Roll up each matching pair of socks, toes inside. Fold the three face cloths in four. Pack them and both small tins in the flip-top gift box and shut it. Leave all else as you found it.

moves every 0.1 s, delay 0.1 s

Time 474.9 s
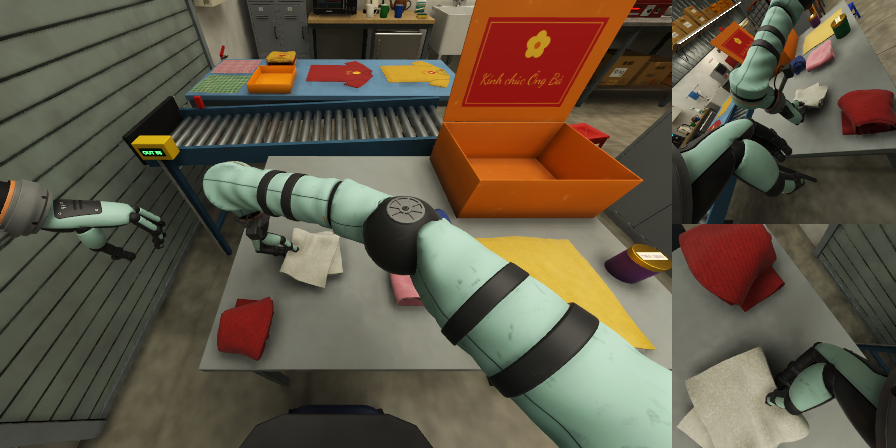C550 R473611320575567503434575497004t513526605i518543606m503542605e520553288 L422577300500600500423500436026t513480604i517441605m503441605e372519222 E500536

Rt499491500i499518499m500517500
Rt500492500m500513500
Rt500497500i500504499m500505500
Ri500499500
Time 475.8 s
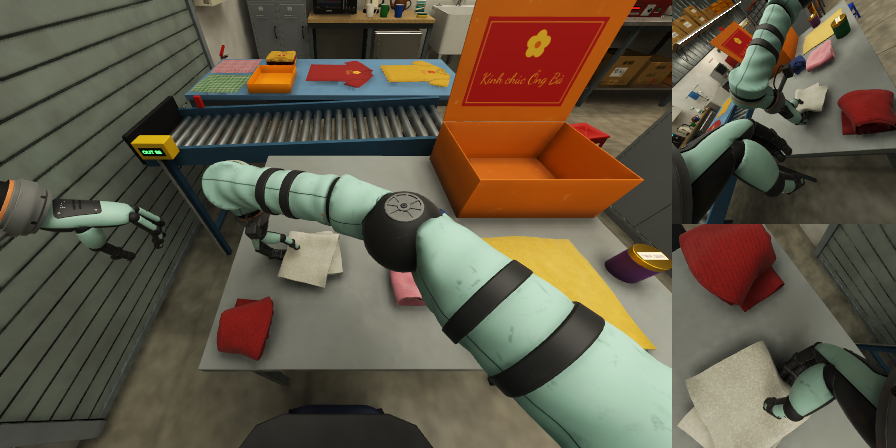C550 R473611320575566503434575497029t513519604i517560605m503560605e519551288 L422577300500600500423500436026t513480604i517441605m503441605e372519222 E500536

hold
hold
hold
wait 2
R499497498500500503500
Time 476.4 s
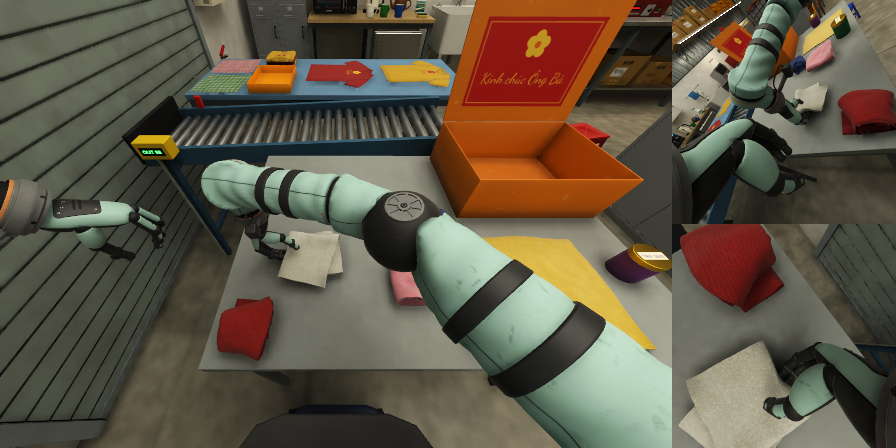C550 R473610320575566503434575497029t513519604i517560605m503560605e519551288 L422577300500600500423500436026t513480604i517441605m503441605e372519222 E500536

R496497498500500506500
R494497498500500507500
R493497498500500508500e503497502
R493497498499500509500
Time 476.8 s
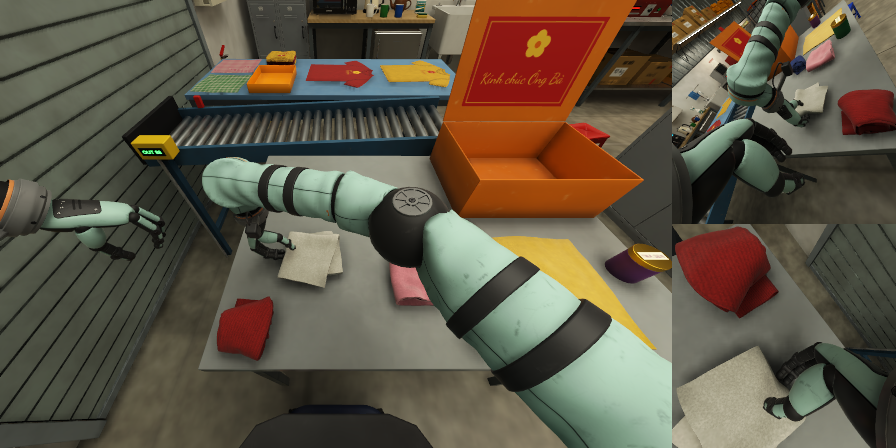C550 R470610320569572503428569496028t513519604i517560605m503560605e521551289 L422577300500600500423500436026t513480604i517441605m503441605e372519222 E500536

R493496498499500509500
R493495498500501509500
R493493499500501509500
R493490499499500509500
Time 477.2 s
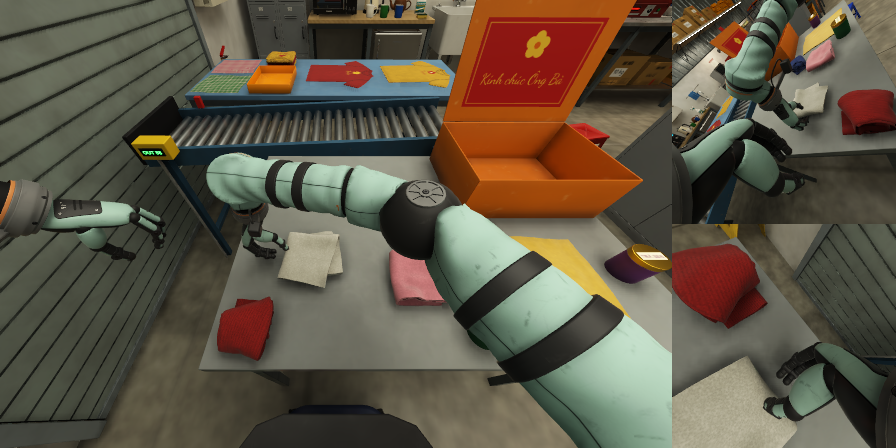C550 R466609320558581503419559496028t513519604i517560605m503560605e524550291 L422577300500600500423500436026t513480604i517441605m503441605e372519222 E500536

R493488498499500509500
R495487498500501509500
R498486499500502510500
R501485499500502510500
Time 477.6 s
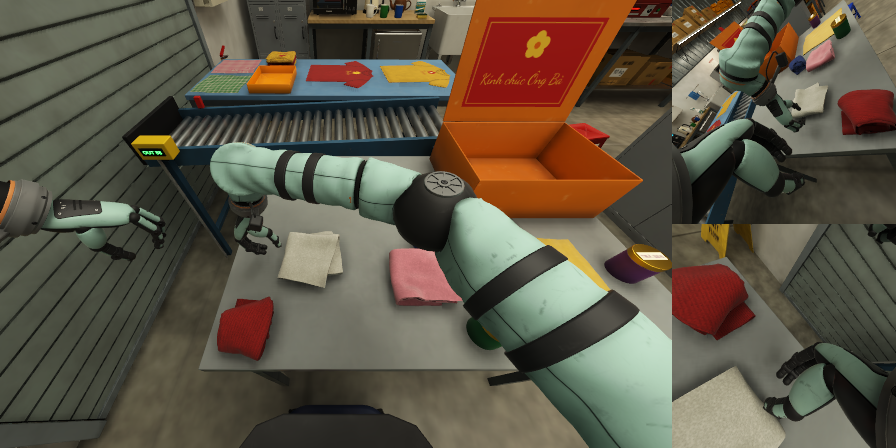C550 R463605320547588502412547497028t513519604i517560605m503560605e529549293 L422577300500600500423500436026t513480604i517441605m503441605e372519222 E500536

R505483500500503509500
R507482500500505509500
R509481500500506509500
R511480500500508509500
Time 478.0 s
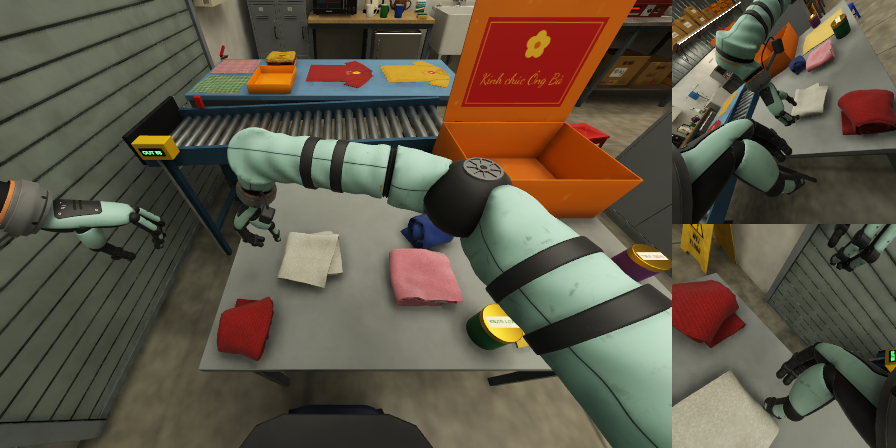C550 R464598320534594500406534503028t513519604i517560605m503560605e538547297 L421577300500600500423500436026t513480604i517441605m503441605e372519222 E500536

R512481500500509508500
R512484500500508507500e522492503
R513486500500508506500
R514488500500509505500
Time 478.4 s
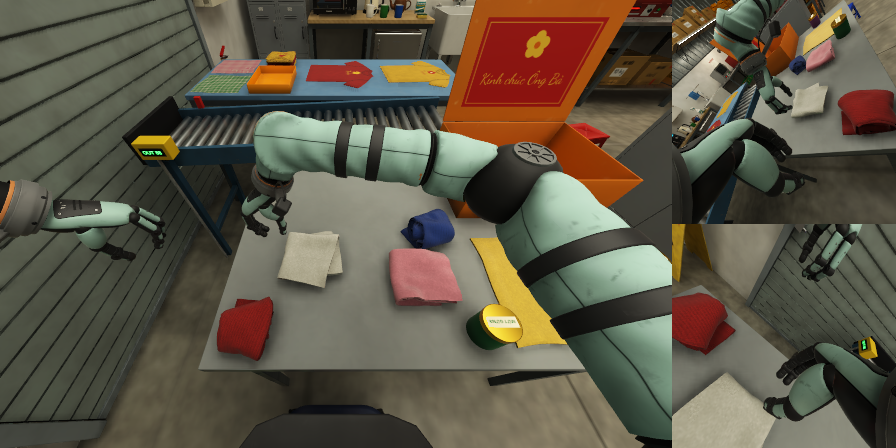C550 R468591320522597497404522515028t513519604i517560605m503560605e550543299 L421577300500600500423500436026t513480604i517441605m503441605e372519222 E500536

R515490499500509504500
R518490499501510503500
R520491499501511503500
R522492499501511503500
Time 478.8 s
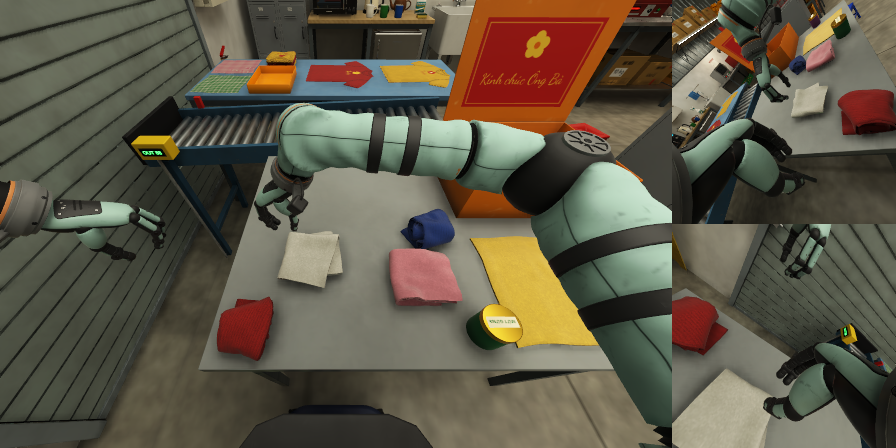C550 R475587321516599496406516529028t513519604i517560605m503560605e560540299 L421577300500600500423500436026t513480604i517441605m503441605e372519222 E500536

R523492499501511502500
R522492499501511502500
R521493499501511502500
R520494499500510502500
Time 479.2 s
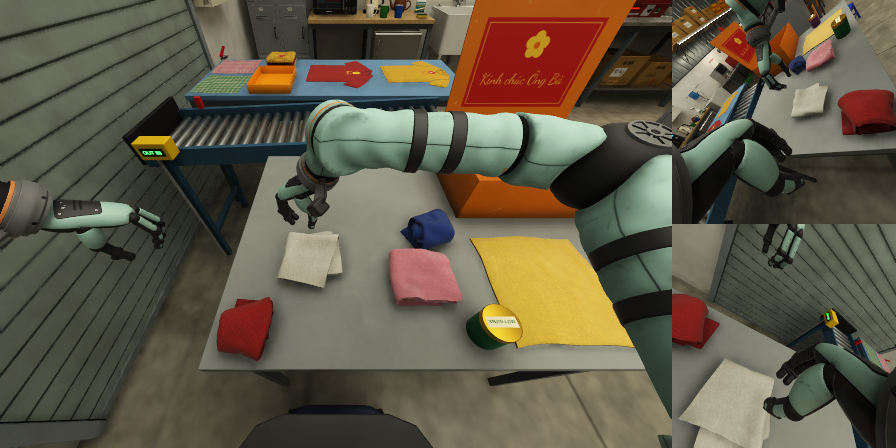C550 R483584321511599495411512544028t513519604i517560605m503560605e571537298 L421577300500600500423500436026t513480604i517441605m503441605e372519222 E500536

R518494499500509502500
R514495499501507501500
R511496499501505500500
hold
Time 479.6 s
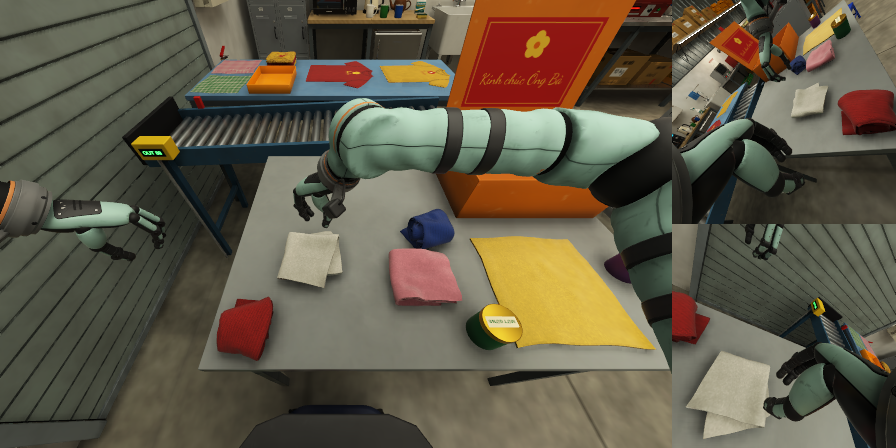C550 R491582321508600495418509556028t513519604i517560605m503560605e579534295 L421577300500600500423500436026t513480604i517441605m503441605e371519222 E500536

R502498499
hold
hold
R501498499500500501500 B500498500
B499492500
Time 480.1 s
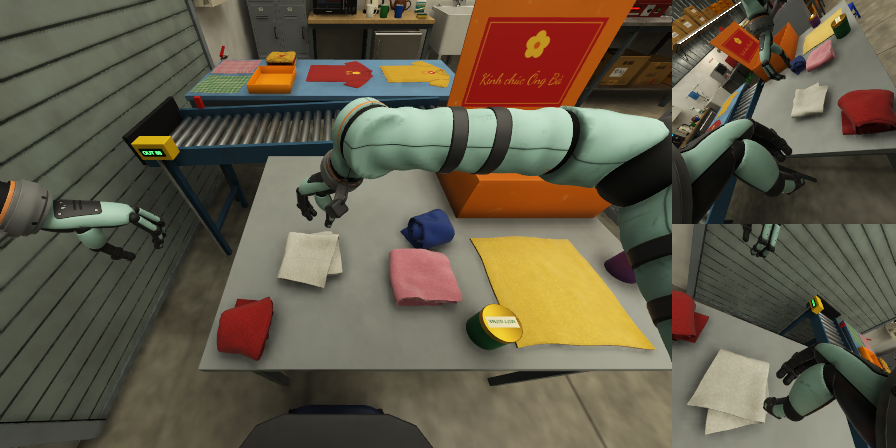C550 R491582320508600495419509557028t513519604i517560605m503560605e580534295 L421577300500600500423500436026t513480604i517441605m503441605e372519222 E500536

L502498499500500500500 B498484500
B497475500
B496466500
R504499498500500500500 B495459500
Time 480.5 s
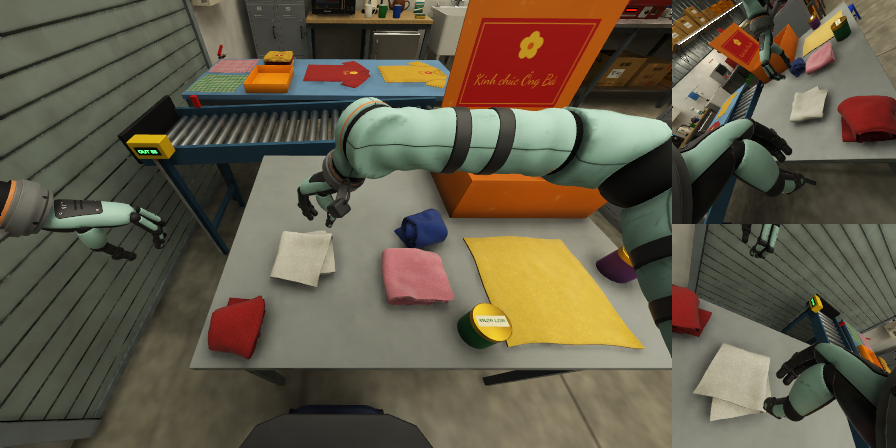C550 R492582320507600495419509557028t513519604i517560605m503560605e582534295 L422578300500600500423500436026t513480604i517441605m503441605e373519222 E500536

B494452500
B494446500
R501498499 B493441500
B493437500
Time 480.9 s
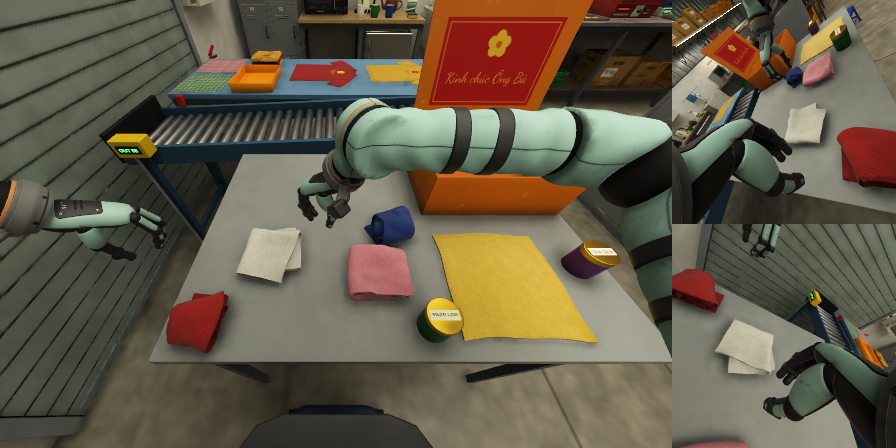C550 R492582320508600495419509557028t513519604i517560605m503560605e585534294 L422577300500600500423500436026t513480604i517441605m503441605e375519222 E500536

B492434500
B492432500
B492431500
B492432500
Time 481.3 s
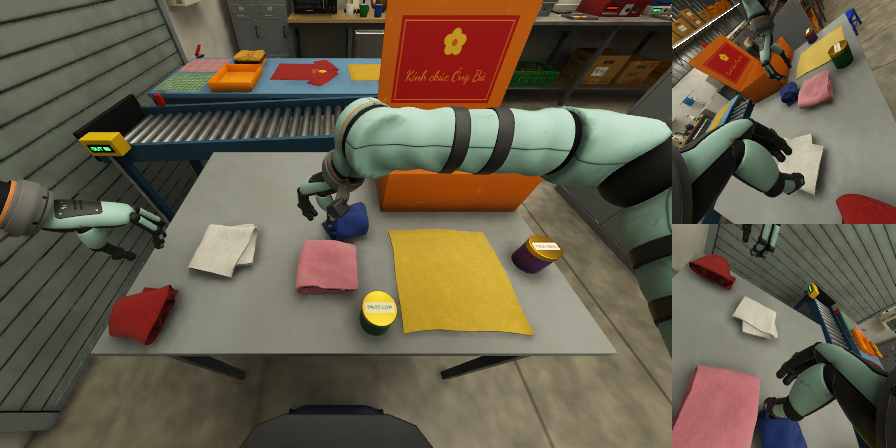C550 R492582320507600495419509557028t513519604i517560605m503560605e581534295 L421577300500600500423500436026t513480604i517441605m503441605e372519222 E500536

B492434499
B493437499
B493441500
B493445500
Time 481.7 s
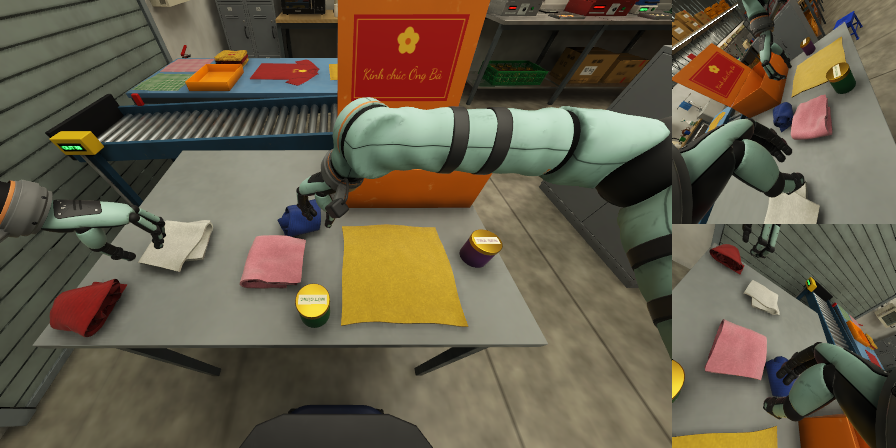C550 R491582320507600495419509557028t513519604i517560605m503560605e583534295 L421577301500600500423500436026t513480604i517441605m503441605e374519222 E500536

B494451500
B495458500
B496466500
B497474500
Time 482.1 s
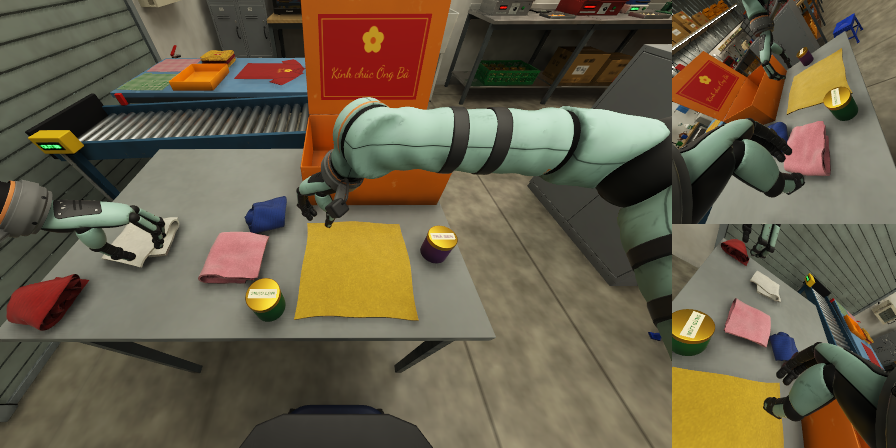C550 R491582321507600495418509557028t513519604i517560605m503560605e579534295 L421577301499600500423500436026t513480604i517441605m503441605e370519223 E500536

B498482500
B499491500
hold
hold
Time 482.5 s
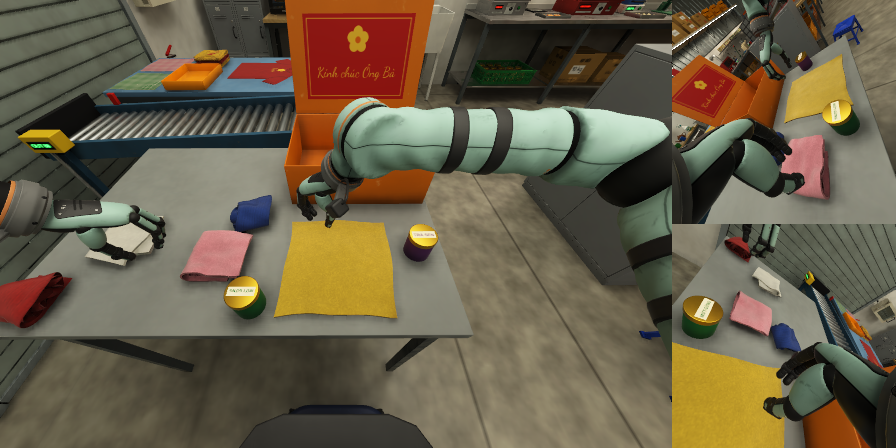C550 R491582321507600495419509557028t513519604i517560605m503560605e579534295 L421577301499600500423500436026t513480604i517441605m503441605e371519222 E500536

hold
hold
hold
R506499499500502501500t500496500i500504500m500504500 L506498501500498500500t500504500i500496500m500496500
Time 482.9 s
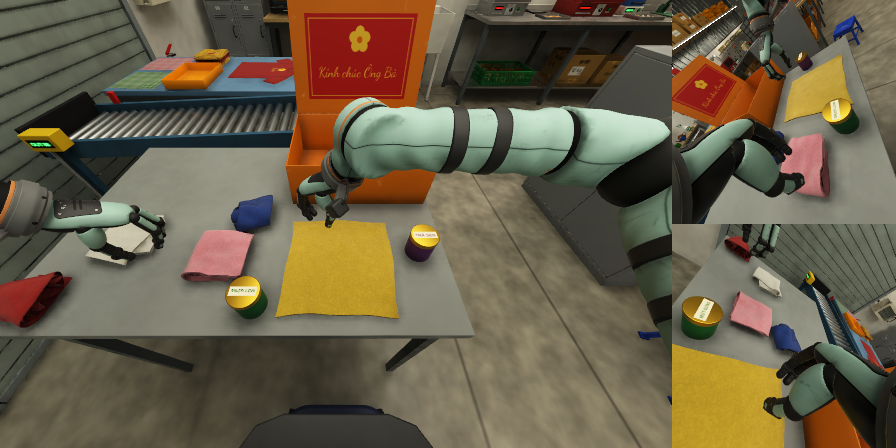C550 R492582320508600495419509557028t513519604i517560605m503560605e581534295 L421577300500600500423500436026t513480604i517441605m503441605e372519222 E500536

R509500498501505501500t500492500i500507500m500507500 L510499504500496500500t500508500i500491500m500492500
R511500498501506500500t500493500 L512500506500495500500i500492500
R512500498500507500500 L514500507500494500500
R514500498501508501500 L516500508501494500500m500498500
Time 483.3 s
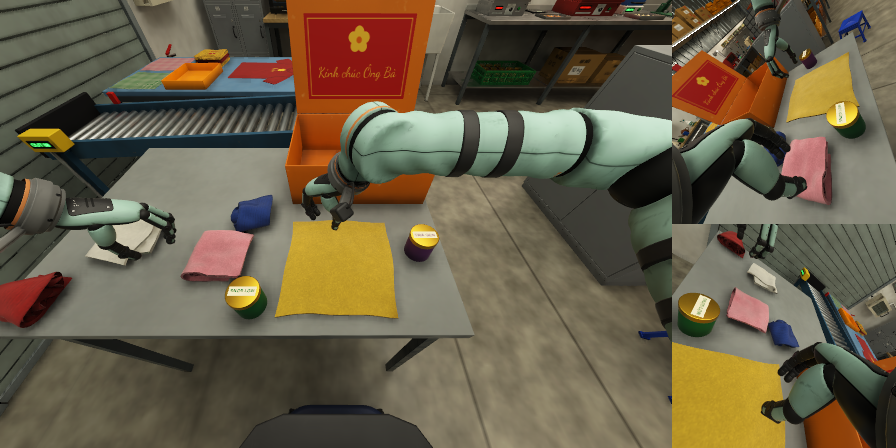C550 R494583320506600495421508561038t513514604i517565605m503565605e583533294 L424578302500600500426500433037t513485604i517436605m503436605e371520225 E500536

R516500498501508501500 L517499509501493500500
R516500498501508501500 L518500509500492500500
R517501498501509501500 L519500510500492500500
R517501498501509501500 L519500510501492500500
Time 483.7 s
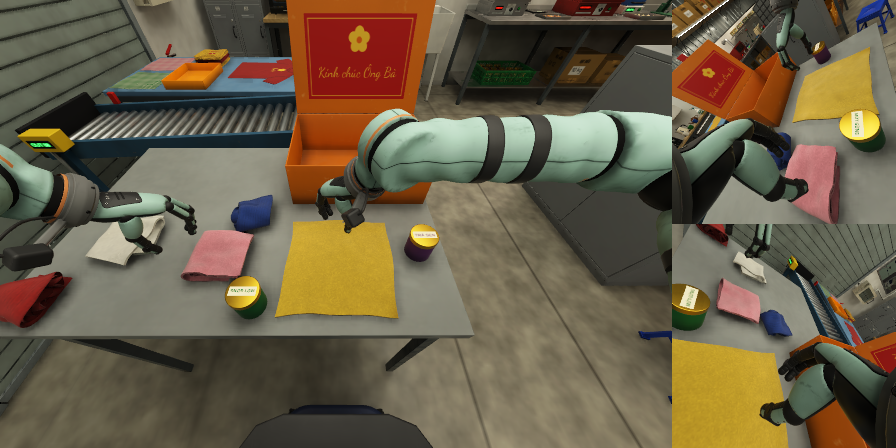C550 R501583320504600496430506571043t512512604i517567605m503567605e588532292 L431578307500600499435499424043t513488604i518433605m503433605e370526233 E500536

R517501498501510501500 L520500510501492500500
R517501498501510500500 L520501509500492500500
R517501497501510500500 L520501508500491500500
R516502497501510501500 L520501507501491500500
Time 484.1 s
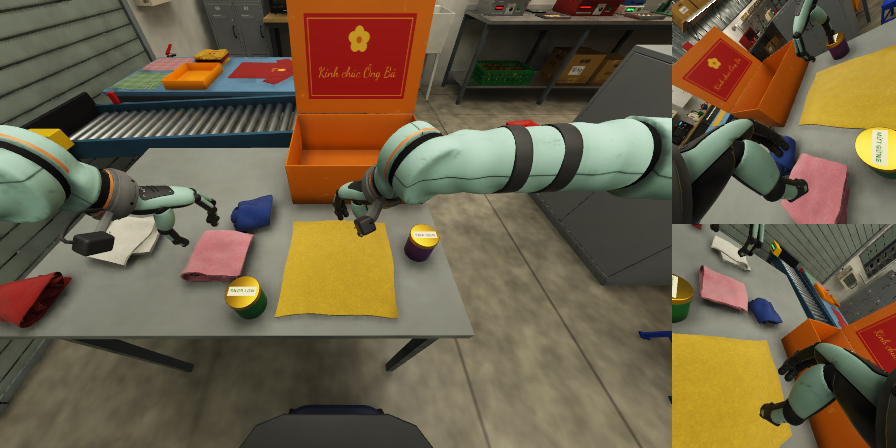C550 R508584319502600497441504581043t512512604i517567605m503567605e594531289 L440579312500600499444499417043t513488604i518433605m503433605e370533245 E500536

R515502498501509501500 L521501506501492500500
R514502498501509501500 L520501505501492500500
R513502498501509501500 L519502503500492500500
R512503497501509500500 L520504502500492500500
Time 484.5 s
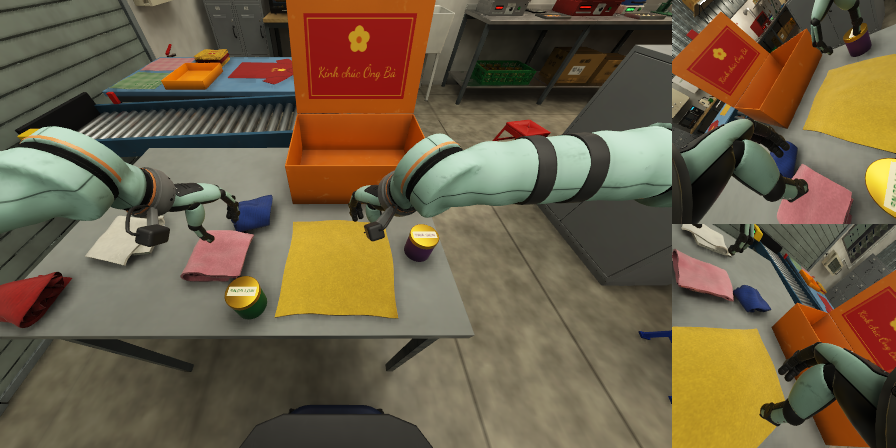C550 R514586319500600498454502589043t512512604i517567605m503567605e598531286 L448580315500600500456500410043t513488604i518433605m503433605e373538256 E500536

R512504497501509500500 L521506501501491500500
R511506497501509500500 L522508500501491500500
R511507497502510500500 L523510500501491500500
R511509497502510501500 L524512500502490500500
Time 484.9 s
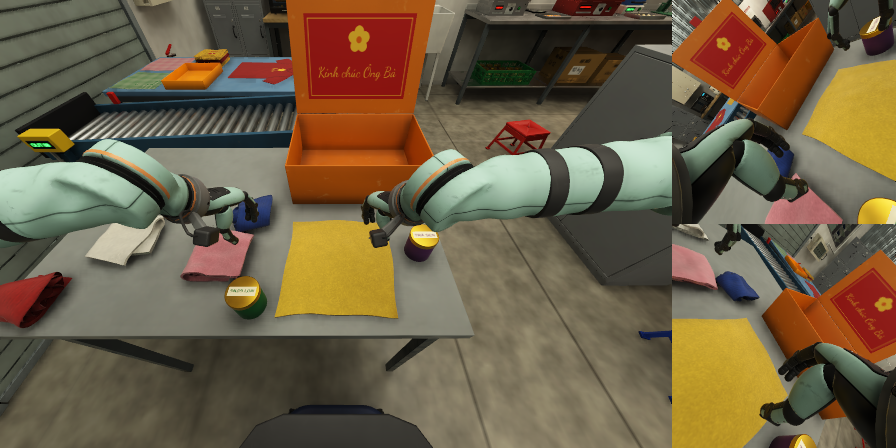C550 R519588318500600500467500594043t512512604i517567605m503567605e600531284 L457584316500600500468500405043t513488604i518433605m503433605e379543268 E500536

R511510497502510501500 L524514500502490500500
R511511496502510500500 L523516500502491499500
R510512496502510500500 L521517500502491499500
R507513497501509500500 L519517500502491500500
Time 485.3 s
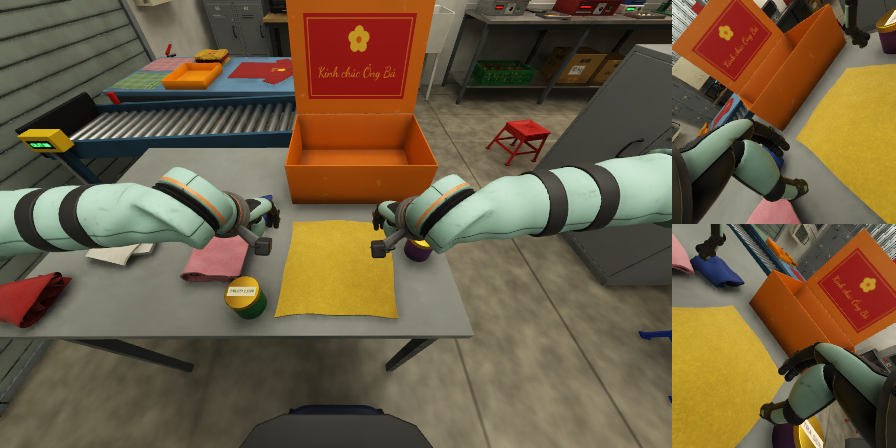C550 R523592317499600503480497598043t512512604i517567605m503567605e601533284 L466590316500600502481502402043t513488604i518433605m503433605e389548279 E500536

R506514497501508500500 L517517499502492500500
R505514497501506500500 L512518499501494500500
R502514497501505500500 L508518499501495500500
R500517497500504499500 L504519498501496499500
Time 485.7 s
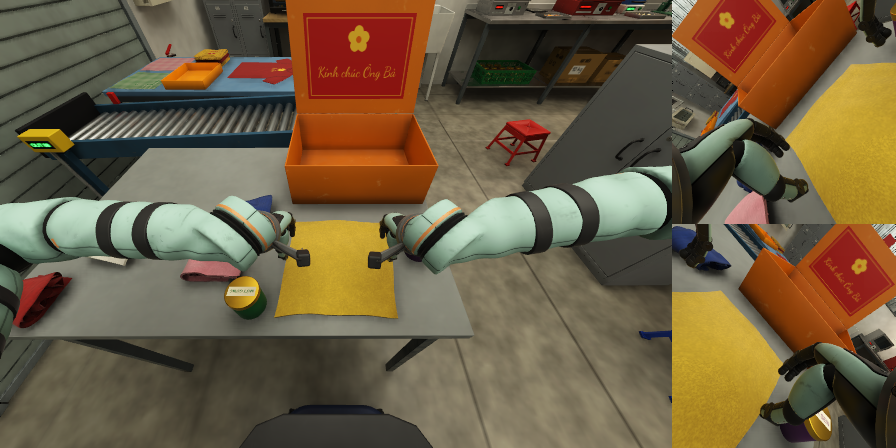C550 R527599316499600505493495600043t512512604i517567605m503567605e601537285 L474598317500600505493505400043t513488604i518433605m503433605e398554286 E500536

R500519497500503499500 L502519497500497499500
R500519497500503500500 L501519498500498500500
R500517498 L501517498
R500514499e496509503 L501513498500499500500
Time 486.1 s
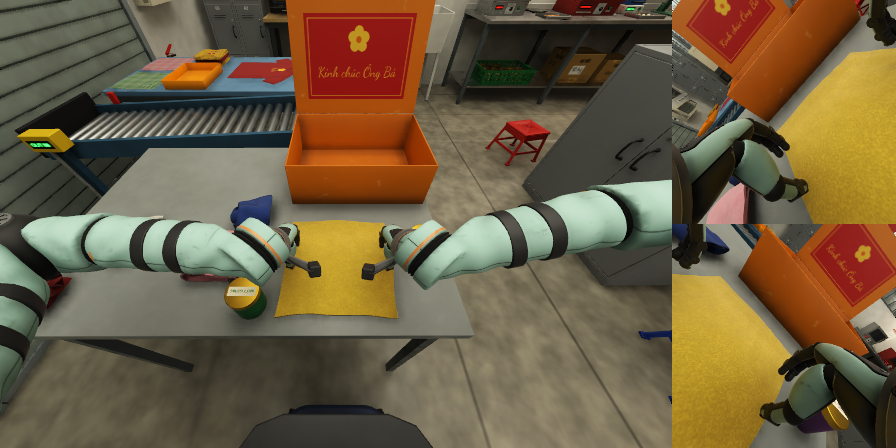C550 R527608316500600505499495600043t512512604i517567605m503567605e599543287 L476608317500600505499505400043t513488604i518433605m503433605e401560287 E500536

R500510499 L500509499
R500507499 L499507499
R500504499 L500505498
hold
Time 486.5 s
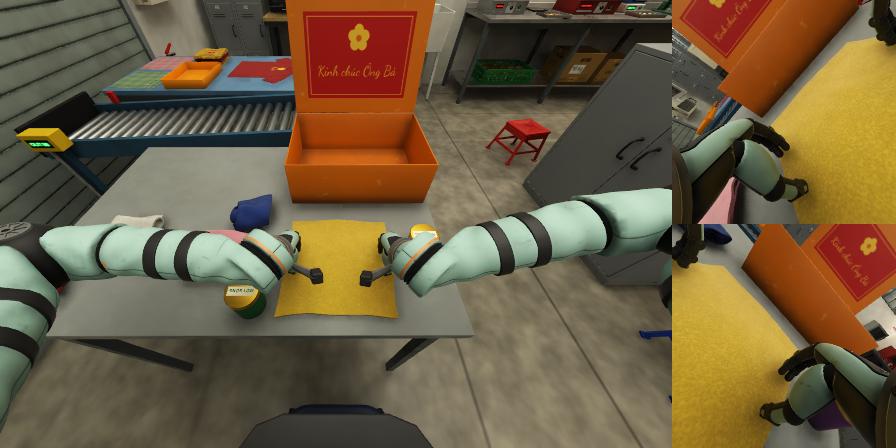C550 R527614315500600505500495600043t512512604i517567605m503567605e598546288 L476613316500600505500505400043t513488604i518433605m503433605e401563286 E500536

L500499499
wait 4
R499499499
hold
hold
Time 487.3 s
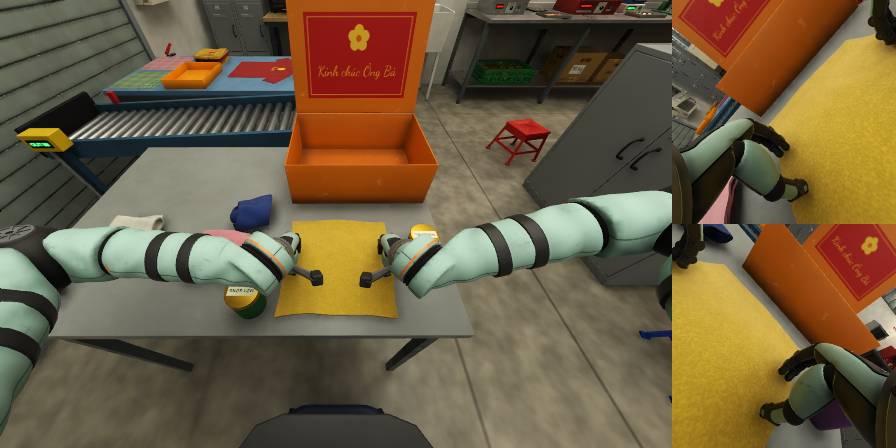C550 R527614315500600505500495600043t512512604i517567605m503567605e598546288 L476614316500600505500505400043t513488604i518433605m503433605e401564286 E500536

hold
Rt500506500i500495500m500495500 Lt500495500i500505500m500505500
hold
Ri500495500 L500499499t500495500i500505500m500505500
Rt500504500i500495500m500496500 Lt500496500i500505500m500505500
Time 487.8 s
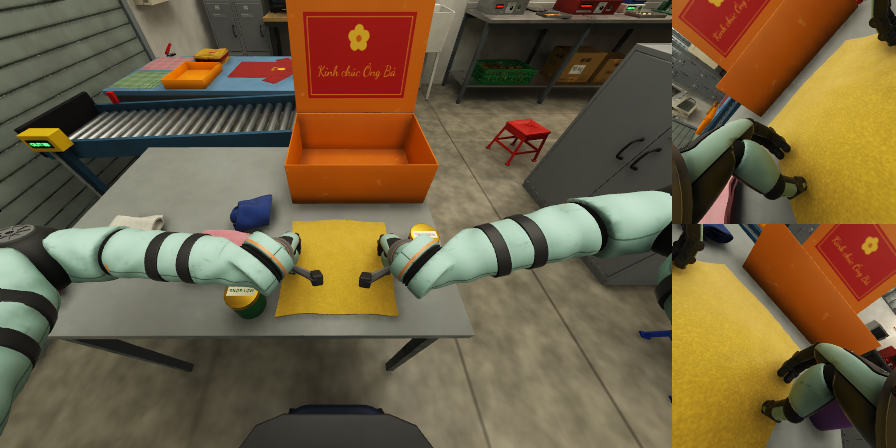C550 R527614315500600505500495600034t513516604i517563605m503563605e598546288 L476614316500600505500505400035t513485604i517437605m503437605e401564286 E500536

Rt500504500i500496500m500496500 Lt500496500i500505500m500505500
Rt500504500i500496500m500496500 Li500505500m500505500
Rt500504500i500495500m500496500 Lt500496500i500505500m500505500
Rt500504500m500496500 Lt500496500i500505500m500505500
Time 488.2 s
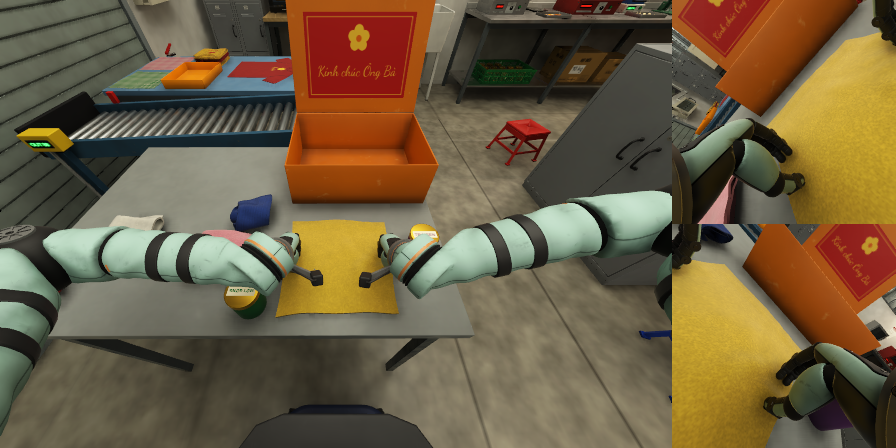C550 R527614315500600505500495600026t513520604i517558605m503559605e598546288 L476614316500600505500505400026t513481604i517442605m503442605e401564286 E500536

Rt500504500i500495500m500496500 Lt500496500i500505500m500505500
Rt500504500i500495500m500496500 Lt500496500i500505500m500505500
Rt500504500i500495500m500496500 Lt499496500i500505500m500506500
Rt500505500i500495500m500496500 Lt499496500i500505500m500506500
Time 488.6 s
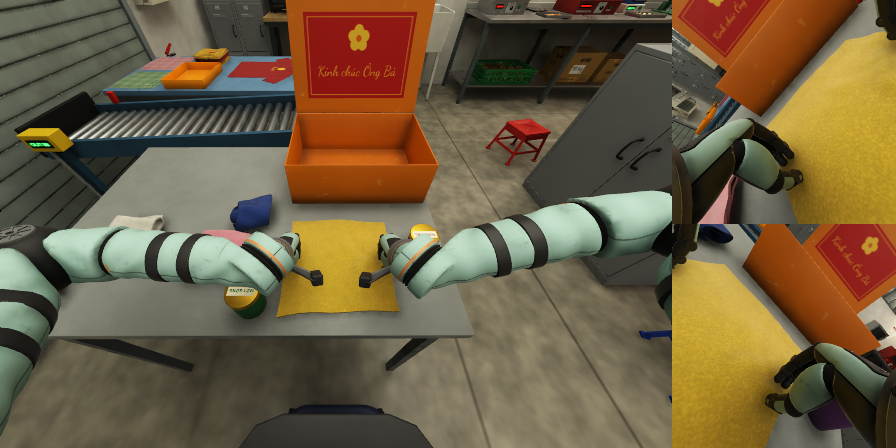C550 R527614315500600505500495600015t513525605i517551605m503553605e598546288 L476614316500600505500505400014t513476604i517449605m503449606e401564286 E500536

Rt500505500i500495500m500496500 Lt500496500i500505500m500506500
Rt500505500i500495500m500495500 Lt500495500i500505500m500506500
Rt500505500i500494500m500495500 Lt500495500i500506500
R499499499t500506499i500494499m500495500 Lt500495500
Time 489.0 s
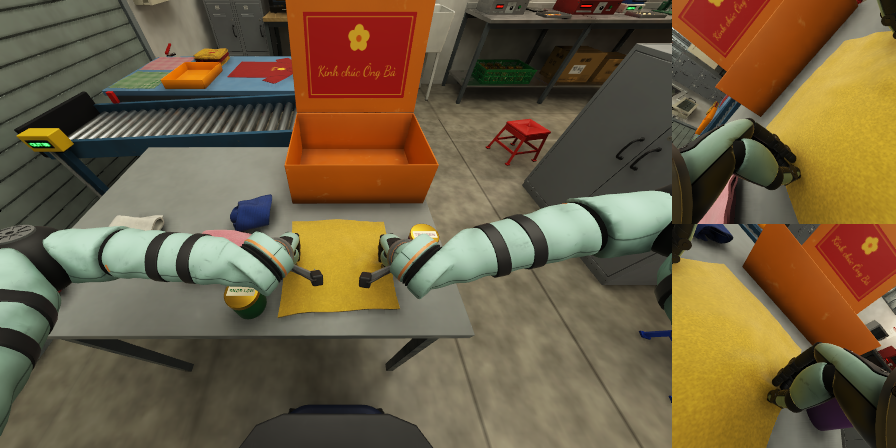C550 R527614315500600505500495600007t513529605i517547606m503549605e598546288 L476614316500600505500505400004t513472604i517454606m503456606e401564286 E500536

R499500499t500507499i500493498m500495500 L500499499t500495500
R500501499t500507499i500494498m500494499 L500500499t500495500
Rt500505500m500494500 L500500499t500496499i500503499m500502499
R500500499t500506500m500495500 Lt502484493i499513494m501507496
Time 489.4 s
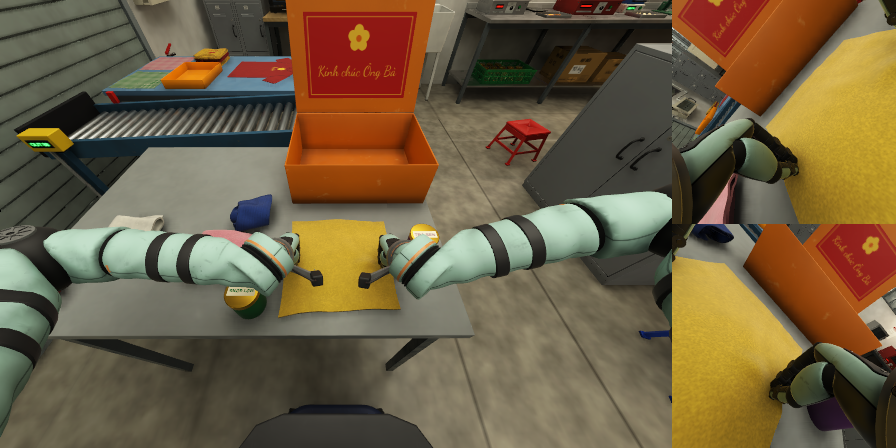C550 R527615315500600505500495600000t513533605i518542605m503543605e597547288 L476615316500600505500505400000t513466605i518457606m503458606e401564286 E500536

R500501499t500507499m500496500 L500499499t504471483i497522488m501512493
Rt501511496i499495498m500496498 L500500499t506464476i497527483m501514492
Rt503528488i498483492m501490495 Li498527483
Rt506540477i496474485m502486491
